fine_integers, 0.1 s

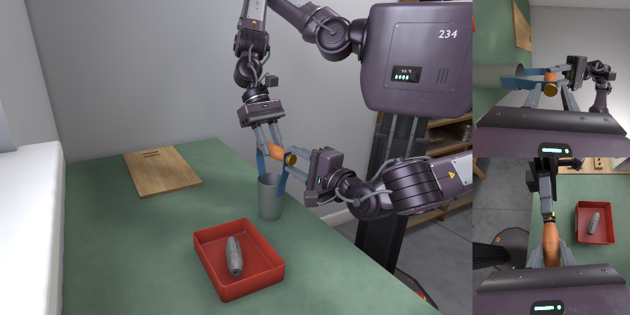R 354 -305 974, 30 47 -83, 85 -52 1, 33. L 391 -244 972, -52 -85 1, -5 4 100, 39. Base. Camera 1036 -80 1268, -82 -40 -41, -43 90 -1
35434,-30511,97358,-24125,-13592,-7456,3260,39055,-24423,97165,14993,-4727,-3857,3940,0,0,0

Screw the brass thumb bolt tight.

35340,-30533,97220,-24157,-13614,-7362,0,39032,-24390,97036,15398,-3627,-4989,3940,7,11,2
